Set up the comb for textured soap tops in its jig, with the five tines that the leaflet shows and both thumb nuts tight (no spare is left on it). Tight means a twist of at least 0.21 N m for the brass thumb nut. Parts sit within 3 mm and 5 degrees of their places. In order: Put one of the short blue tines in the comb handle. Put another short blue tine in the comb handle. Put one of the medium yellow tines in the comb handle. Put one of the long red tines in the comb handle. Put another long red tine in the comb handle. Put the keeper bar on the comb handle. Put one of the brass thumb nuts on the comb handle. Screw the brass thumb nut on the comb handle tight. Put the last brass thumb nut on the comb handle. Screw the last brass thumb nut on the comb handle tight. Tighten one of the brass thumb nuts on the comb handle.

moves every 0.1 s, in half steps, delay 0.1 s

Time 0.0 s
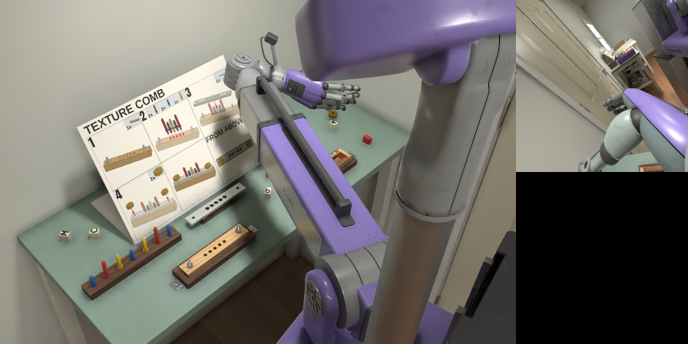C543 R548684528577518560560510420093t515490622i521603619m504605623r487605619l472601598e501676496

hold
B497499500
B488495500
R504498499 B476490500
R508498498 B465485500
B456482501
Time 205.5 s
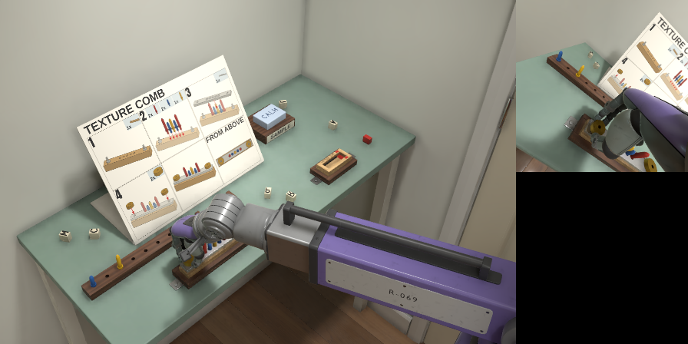C543 R465743444500600499446501584020t514529622i524564623m506564623r492528567l483530559e504690412

R501498502503620497500
R502498501504598499500
R500498500502554499500
hold
R502498501499502498500
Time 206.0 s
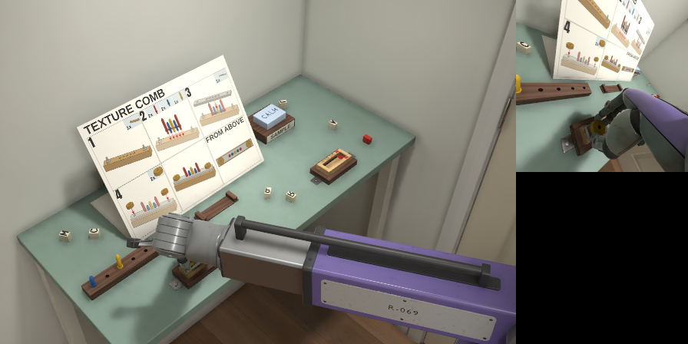C543 R465743444499600500516500599020t514529622i524564623m506564623r492528565l483530557e488690408

Rt503509498i499496500m500496499r499501497l500501500
Rt502507498m500497499r500500498
Rt501502500i500499500m500499500r500500499l500500501
R502500501500492500500t499500500i500500499m500500499r500500501l500499501
R502500499500454500500t500499500i500501500m500501500
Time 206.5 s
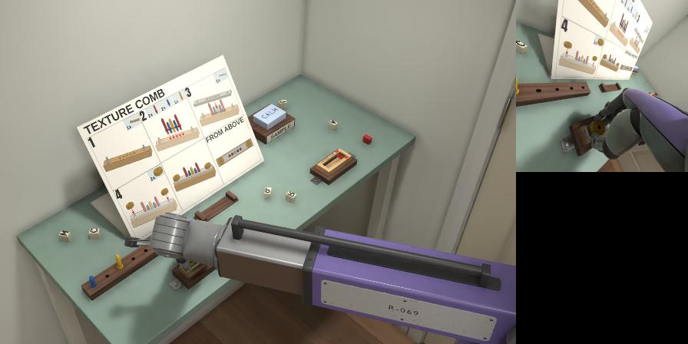C543 R465742444500600500516500599022t514528622i524564623m506565623r492529565l483531557e488690408

R502500499498412499500
R504498501500388500500t500499500i500502500m500501500
R504498501501382502500t500498500i501506500m500502500
R504496501501382502500i500504500
R502496501499380502500i500501500m500502500r500500502l501500502
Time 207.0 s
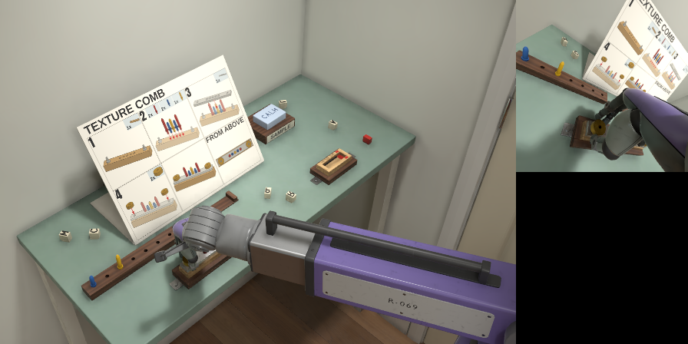C543 R465743443502600500443501582027t514526622i525569623m506567623r492529566l483530557e508690414

R502496501499380502500
R503496503499380504500m500501500r500501506l500501505
R503496503499380502500t501500500r499501506l500500504
R501496504497388503500i499500500r499501506l499501508
R501496502497424503500r499502506l499501507
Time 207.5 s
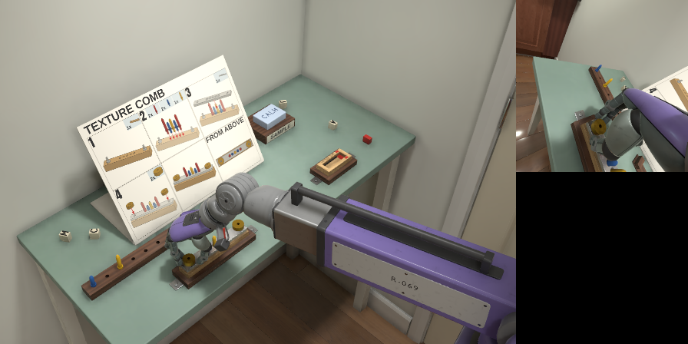C543 R465743444502600502400502496029t514525622i525569623m506569623r492529572l483530562e512690436

R500496500497466503500r500501503l500502506
Rr500501502
Rl500501502
Rr500500501l500501502
R502498501t500504500i500492499m500496500
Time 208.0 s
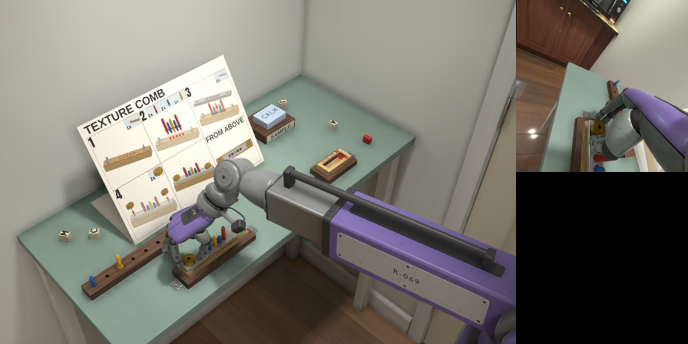C543 R465743444500600501404500473029t515525622i524569623m506569623r491531578l482532569e511690440

Rt500506500i500491499m500495500
Rt500506500i500494499m500495500l500500501
Rt500500499i500499500m500494500
Rt501505498i499496499m500498499r500500499
Rt501510497i499494499m500497498r500499497l501500498
Rt501511497m500497498r500499496l502499496
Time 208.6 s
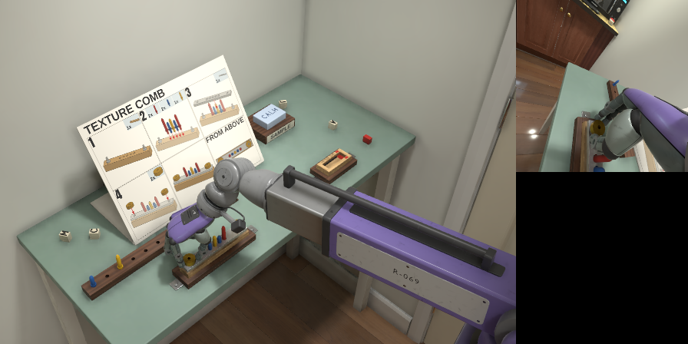C543 R465743444500600500404500473021t515528622i524565623m506565623r491531577l482532569e511690440

Rr500499496
R502498499500524500500r500499496l502499496
R502498499500566500500r500499496l501499496
R502498499500602500500r500499496l501499496
R502498499502616499500t502511497i499494499m500495498r500499496l501499496
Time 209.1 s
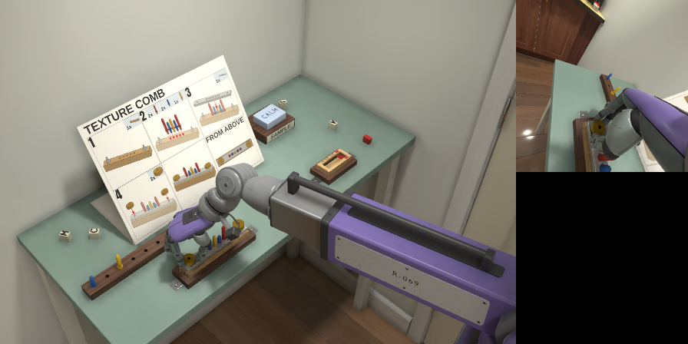C543 R465743444501600500400501509021t514529622i524564623m506565623r492529572l483530563e514690431

R502498499502620501500t503512497i498493499m500494498r500499496l501500497
R502498499502620501500t503513496i498492498r500499496l500500498
R502498499502620501500r500499496l500500498
R500498500502620499500r500500496l500501498
R500498500504620499500
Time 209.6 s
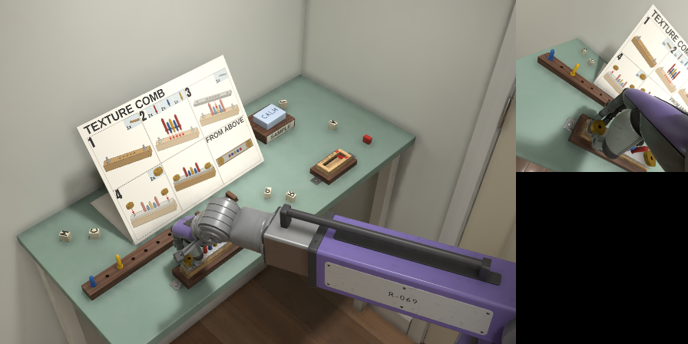C543 R465743444500600499454501589021t514529622i524565623m506565623r492528567l483530558e504690412

R500498500501620498500
R500498500501596498500m500494498r500500497
R500498500501554498500
hold
hold
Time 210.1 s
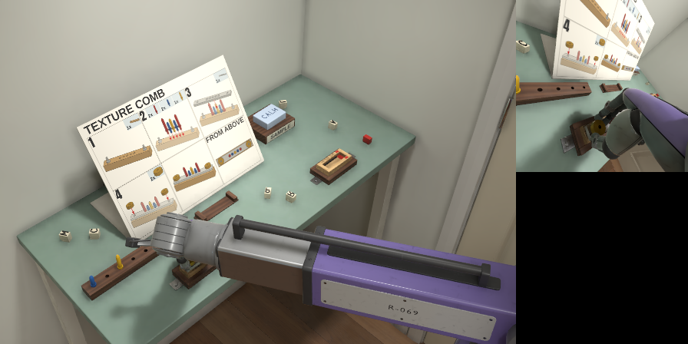C543 R465743444500600500516500599021t514529622i524564623m506565623r492528565l483531557e488691408

R502498501500500500500t503508498i499494499m500495498r500501498
hold
Rt502506499i499495499m500496499
Rt500503500i500498500m500499500r500499500
R502496499500492500500t499500500i500501500m500501500l500500501
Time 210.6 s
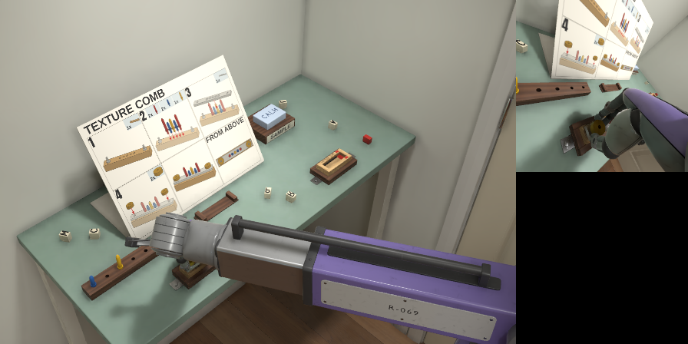C543 R465743444501600500516500599022t515528622i524565623m506565623r492529565l483531557e488691408

R502498499501456502500l500500501
R502498501501416502500t500500499i500501500m500501500l500500499
R504498501500392500500t500499500m500501500l500500499
R504498501500386500500t500497500i500504500m500503500
R504498501499384502500i500503500
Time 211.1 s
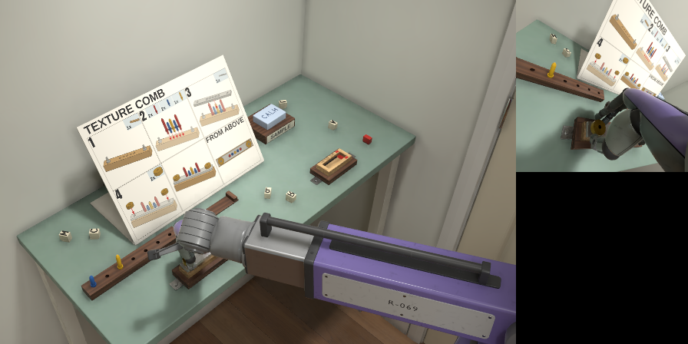C543 R465743443502600500445501583028t515526622i524568624m506568623r492528565l483531556e504690412

R502496501499384502500t500499500r500501502l500500502
R503496503499384504500r500500503l500499506
R503496503499386504500r499502507l500500506
R503496503499384502500i499500500r499501506l500501509
R501496502499392502500l500501505
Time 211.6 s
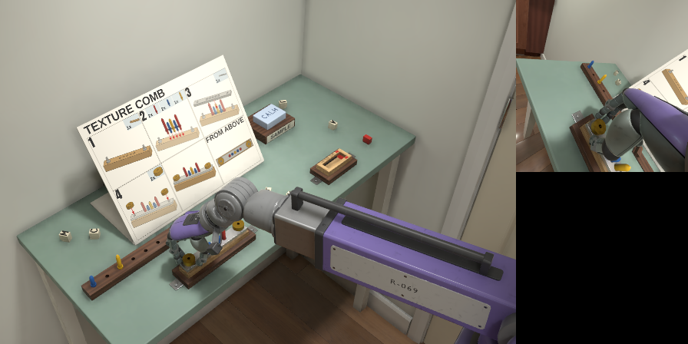C543 R465743444501600501400501502029t515525622i524569623m506569623r492529572l482531565e514690430

R501496502497426503500r500501503
R501496502497466503500r500501503l500501502
Rr500501503l500501502
R502498499r500501503l500501502
Rl500501504
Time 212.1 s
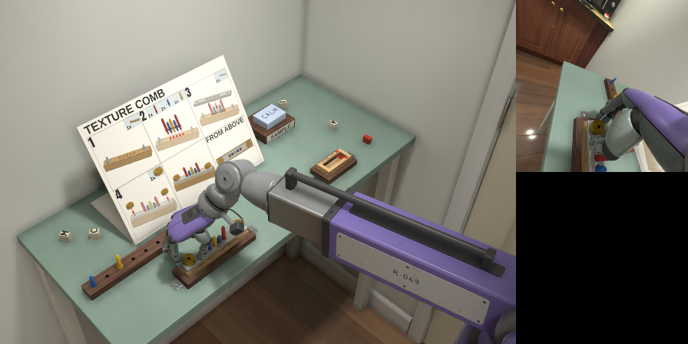C543 R465742444500600500402500479029t515525622i523569623m506569623r492531577l482532567e512690439

Rt500504500i500493500m500496500
Rt500506500i500491499m500494500
Ri500492499m500494500l500500501
Rt500502499i500497499m500499499
Rt501507497i499496499m500497498r500500499l501500500
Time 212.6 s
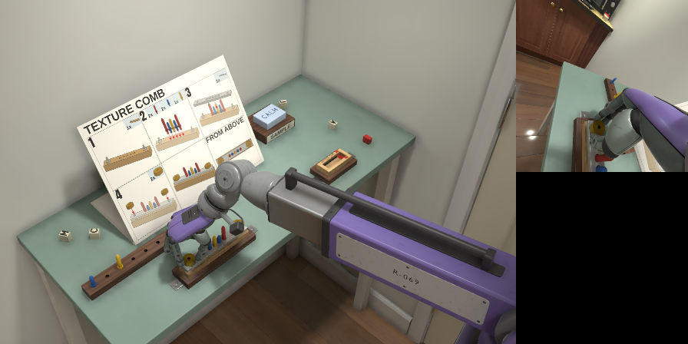C543 R465742444500600500402500479023t515527623i524565623m506566624r492531578l482532570e512690439

Rt501512496i499494499m500495498r500499496l501499496
Rt502514496i499492499m500494498
Rr500499496l502499496
R502498499500524500500r500499496l502500496
R502498499500564500500t501513496r500499496l501500496
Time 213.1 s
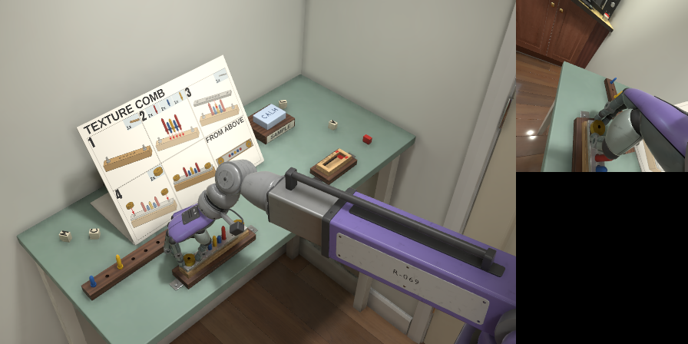C543 R465743444500600500401500484021t515528622i524564623m507565623r492530574l483531565e512690438

R504498499500598500500r500499496l501499496
R502498499502612499500t503513496r500499496l500499496
R502498499502616499500m499494498r500499496l500500496
R502498499502616499500r500499496
R502498499502616501500r500500496l500500498
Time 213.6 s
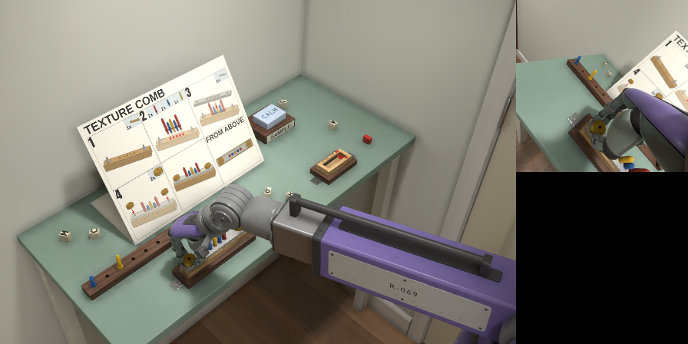C543 R465743444500600498432501573020t513529622i524564623m506565623r492528567l483531558e510690418

R501498502504616499500
R501498502504616499500
R501498502501616498500t505512496r500500497
R502498499502594499500
R502498499501552498500
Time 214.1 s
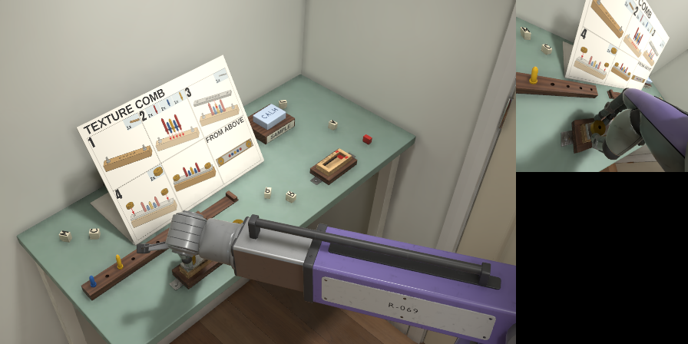C543 R465743444499600500509500600020t514529622i524563623m506565623r492528564l483531557e491690408

hold
hold
hold
Rt502506498i499496499m500498499r500500499
R501500502500492500500t499500500i500499500m500501500r500500501
R501500502500454500500t500499500i500501500r499500500
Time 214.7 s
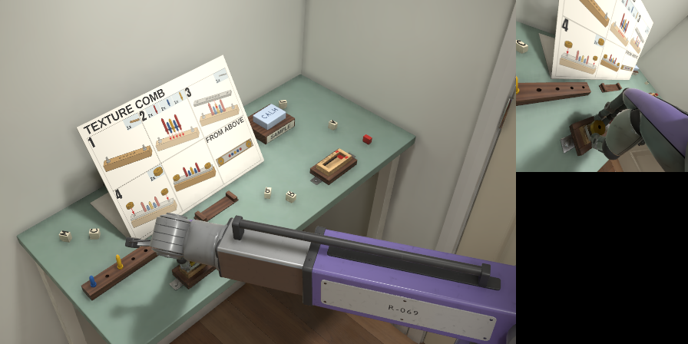C543 R465743444500600500515500599021t514528622i524564623m506565623r492528564l483531557e488691408

R502500499500414500500i500501500r500500499
R504500499500390500500t501500500i500501500m500501500r500500499
R504498501499382502500t500499500i500502500
R502498501499382502500t500497500i500505500m500504500
R502496501499382502500i500503500
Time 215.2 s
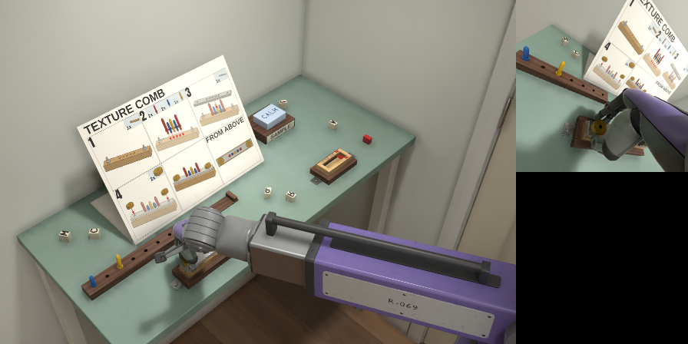C543 R465743443502600500435501576027t514526622i525567623m506568623r492528565l483530557e508691415

R503496503501382502500t500499500i500503500m500502500r500500503l500500502
R503496503499380504500t501501500i499502500r499501506l500501508
R503496503497380505500i499501500r499500506l500500506
R501496502497388503500r499502508l500500506
R501496502499424502500l500501507
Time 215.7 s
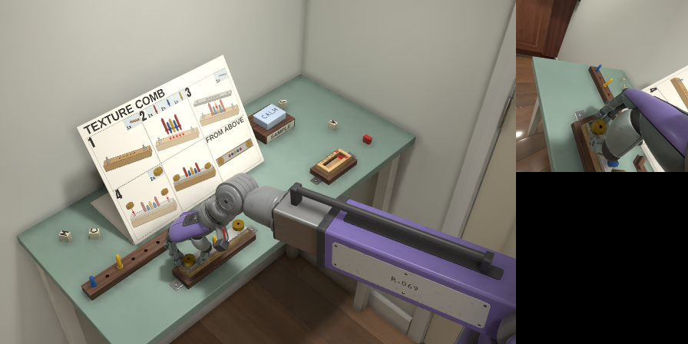C543 R465743444501600501400501497030t515525622i524570623m506570623r492529571l483531563e512691436

R501496502499466502500r500502505
Rl500502504
Rl500501502
Rl500501502
Rt500503500i500493499m500497500
Rt500504500i500492499m500495500
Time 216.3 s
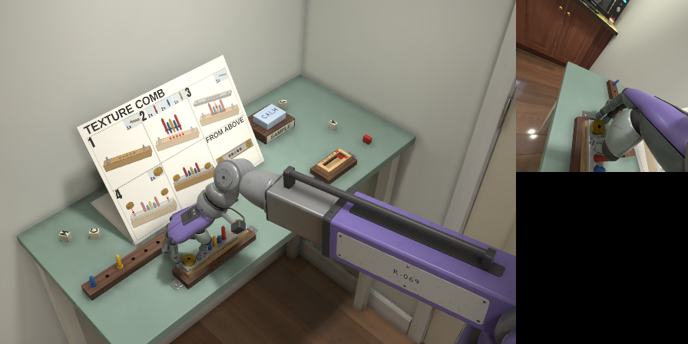C543 R465743444500600501404500473028t515526622i524569623m506569623r492531578l482532570e511691440

Rt500504500
Rt500499500i500501500m500495500
Rm500495500
Rt500501500i499500500m501500500
Rt501513497i499494499m500495498r500500498l500500499
Rt502520494i499490498m500491496r500499496l501499496
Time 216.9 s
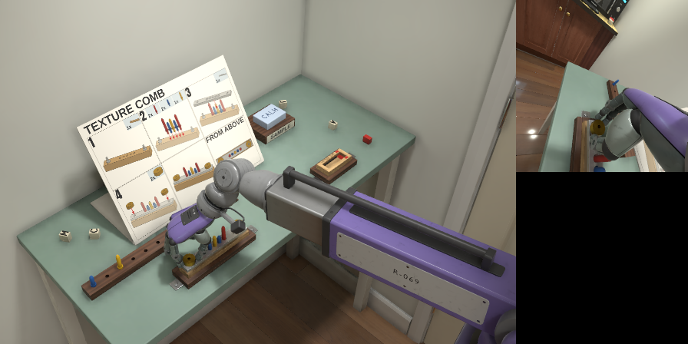C543 R465743444500600501404500473022t515528622i523566623m506564623r492531578l482532570e511691440

R502498499500508500500t502517494i499491498
R502498499500524500500t502519493i499490498m499490496r500499496l502499496
R502498499500536500500t503522492i498489497m499489495r500499496l502500496
R502498499500540500500i498489497m499488495r500499496l501500496
R502498499500542500500t504524490i498488496m500487494r500499496l501499496
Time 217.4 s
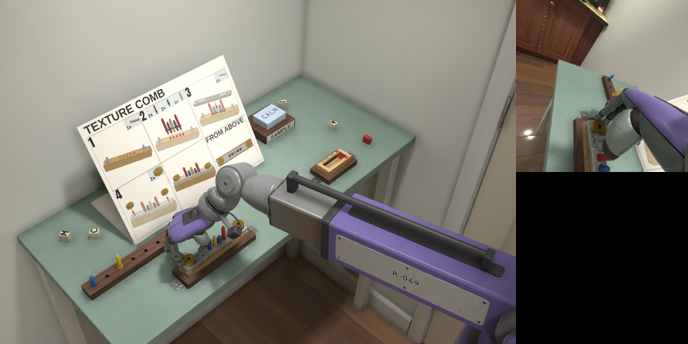C543 R465743444500600500400500493019t514529622i524564623m506563623r492529572l484531563e513691435

R502498499500542500500t505526489i498487496r500499496l500499496
R502498499501542502500t505528488i498486496m500486493r500499496
R502498499501542502500t506530486i497485496m499484493r500499496l500500498
R502498499500542500500t507530486r500500496l500501498
R502498499502542499500m499484492
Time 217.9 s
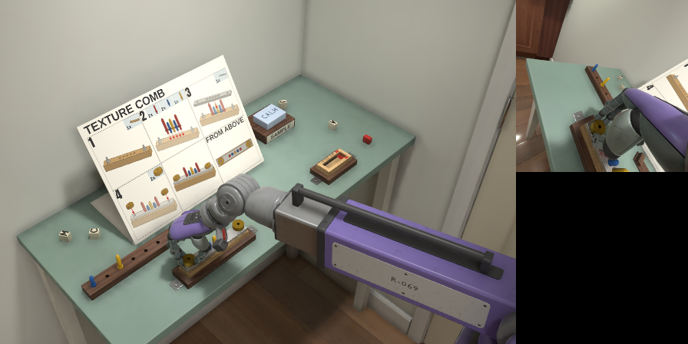C543 R465743444500600500404500528019t513530621i524564623m506564623r492528567l483531558e514691427

R502498499502542499500r500500497
R502498499500542500500
R502498499500542500500
R502498499500542500500
R502498499502542499500
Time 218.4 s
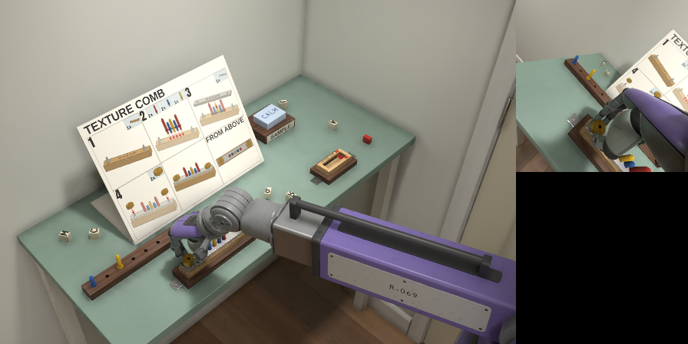C543 R465743444500600500420500559019t512530621i524564623m507564623r492528565l483531556e512691419

R502498501502542499500t509530486i498484495m499483492r500501498
R502498499500534500500
hold
Rt511530486m498482492
hold
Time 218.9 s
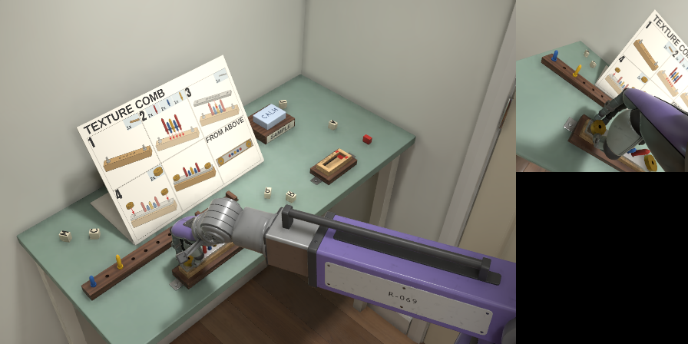C543 R465743444500600500434500575019t511530621i525563623m508564623r492529564l483531556e509691415

hold
R502498501500510500500t512530486
R502498501500518500500
R502498499500522500500
R502498499500522500500t513530485i496484495
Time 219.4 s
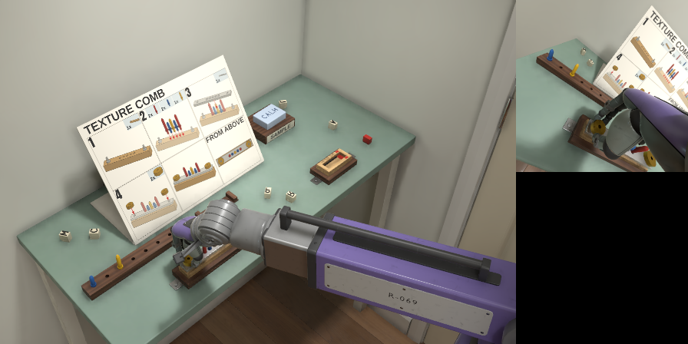C543 R465743444500600500442500582019t512530621i525564623m507564623r492529564l483531556e507691414

R502498499500524500500
R502498499499524498500
R500498500499522498500
R499498498500522500500
R499498498500522500500
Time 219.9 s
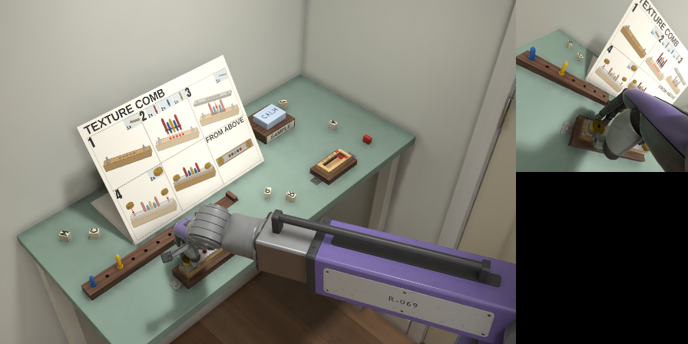C543 R465743444500600500457500590018t513530621i524564623m507563622r492529564l483531556e504691411

R499498498500522500500
R498498499500516500500t513530485i497482494m498485493
hold
hold
Rt515530485m500487494
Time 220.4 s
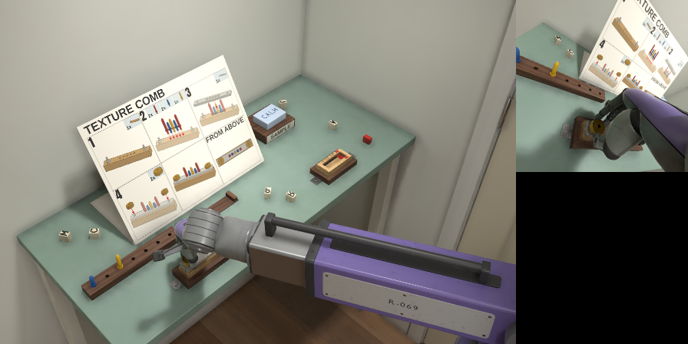C543 R465743444500600500466500594017t512531621i524564623m505561622r492529564l483531556e501691410

hold
Rt508516494i498491497m500493497r500500499
Rt499500500i500499500m499500500r500499500
Ri500501500r499500500
Rt501500500m500501500r500501500
Rt502500500i500501500
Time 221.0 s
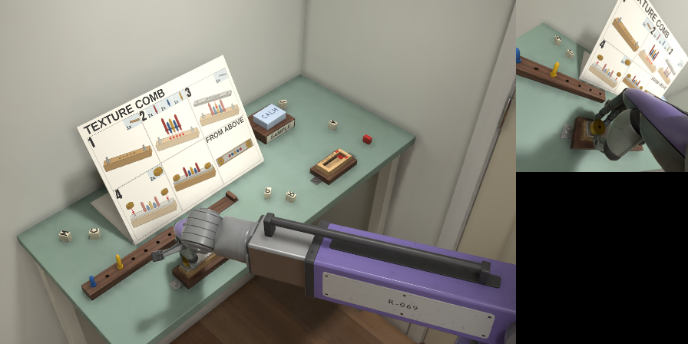C543 R465743444500600500466500594022t510528621i524566623m504564623r492529565l483531557e501691410

Rt502499500i500501500m501501500r500500499
Rt502496499i500504500m500504499
Rt502496499m500504499
Ri500502500
Rt501499500m501501500r500500503l500499504
Rt502500501i499499500m501501501r499501506l500499507
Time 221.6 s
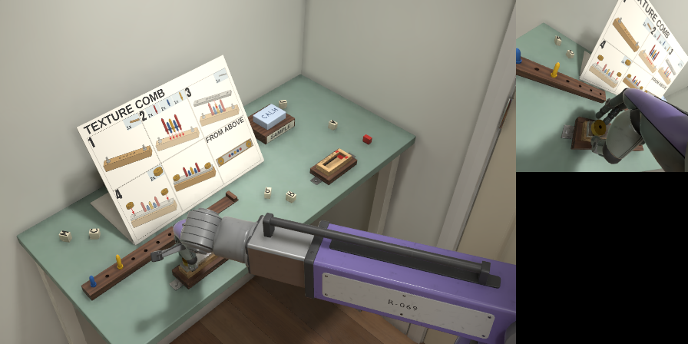C543 R464743444500600500466500594030t513524621i524570623m505568622r492529565l483531557e501691410

R500498500500498500500t502501501m501501501l500500506
R499498498498478501500m501501501l500501504
R499498498498446501500r500501503l500502508
R504498501500418500500i500501500r500501503
R504498501501406502500r500501503l500501506
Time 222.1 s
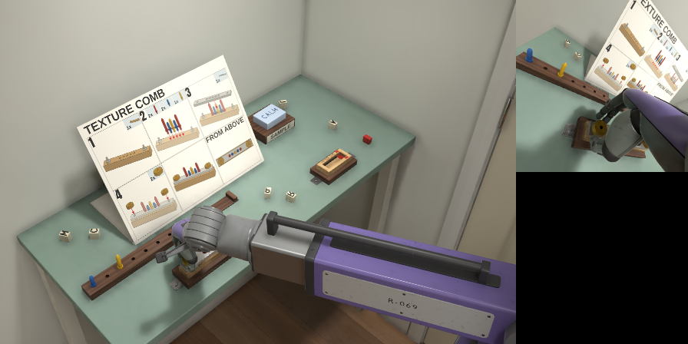C543 R464743443501600499446501584029t515525621i524569623m506570623r492530573l482531566e507691414

R502498501499406502500r500501503
R502498501499406502500
R501496504499424502500r500500502
R501496502499456504500
hold
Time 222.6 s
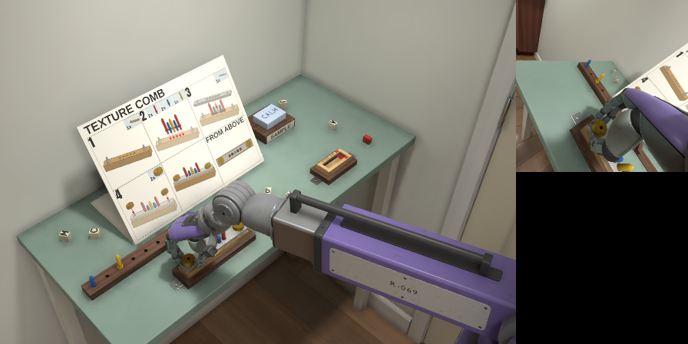C543 R464743444501600500404501528030t515525621i524570623m506570623r492532578l482532570e513691427

hold
R502498501500500500500
Rt500501500m500498500
Rt500504500i500497500m500495500
Rm500495500
Rt500499500i500497500m500495500
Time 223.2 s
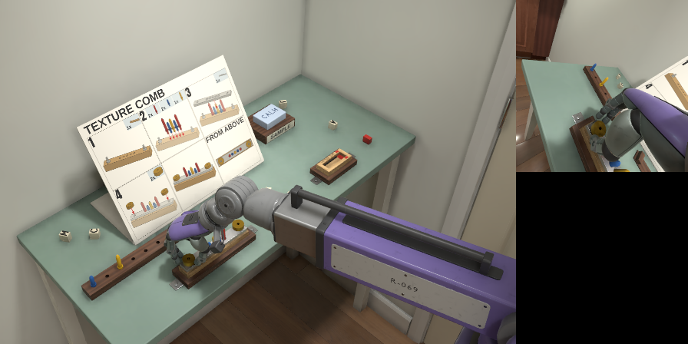C543 R464743444500600500403500525026t515526622i524568623m506566623r492531578l482532570e514691427

Ri500496500m500494500
Rm500500499
Ri500496500m500501499
Ri500496499
Ri500496499
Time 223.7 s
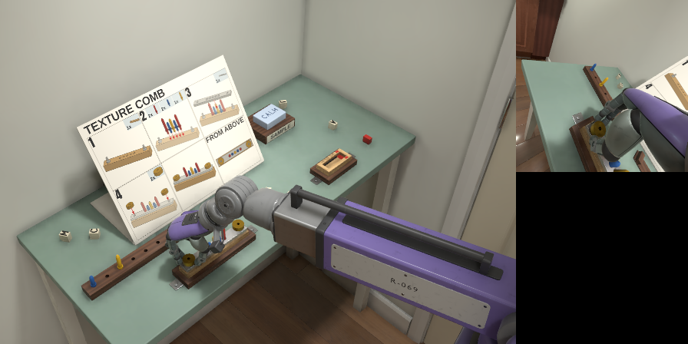C543 R464743444500600500403500525025t515524622i524563623m506565623r492531578l482532570e514691427

Rt500502500i500501500
Rt501511497i499496499m500495498r500499497l501500499
Rt502516496i499494499m500493498r500499496l501499496
R502498499500502500500i499493498r500499496l502499496
R502498499500512500500t502516495i499491498m499492497r500499496l502499496
R502498499500522500500t502519493i498490497m499490496r500499496l502500496
R502498501500530500500t502521492i498489497m499489495r500499496l501499496
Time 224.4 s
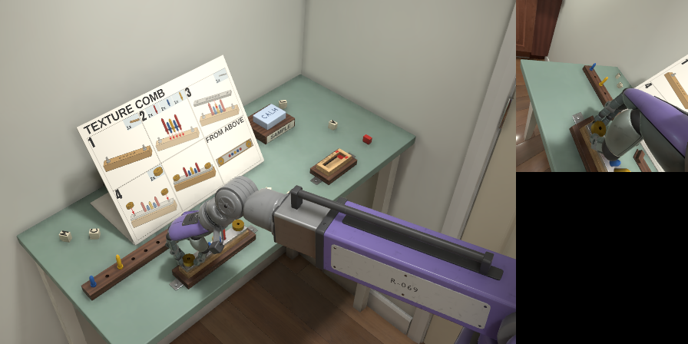C543 R464743443500600500404500530020t514527621i524561623m506564622r492530574l484531565e513691426

R502498501500532500500t503522492i498488496m500488495r500499496l501499496
R502498499500532500500t505523492i498488497r500499496l500500497
R502498501500528500500t507526490i497487496m500486494r500499496l500500498
R502498499500520500500t509529488i497485496m499484493r500499496l500500498
Rt510531487i497485495m498483492r500499496l500501498
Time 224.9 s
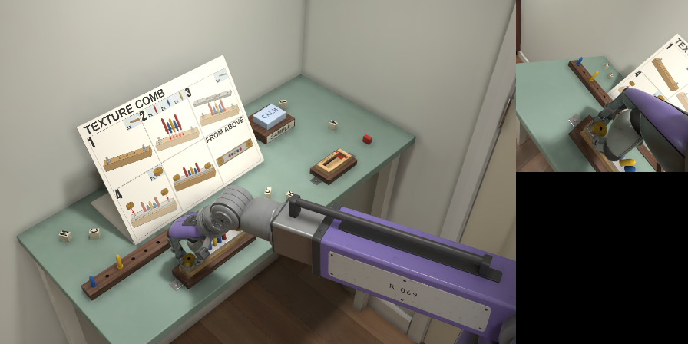C543 R464743443500600500415500552019t510528621i524560622m507564623r492528568l484530559e512691420

hold
Rt512531486r500500497l500501499
hold
R502498501500504500500
R502498501500508500500
R502498501500512500500t513530486i497485495r499501498
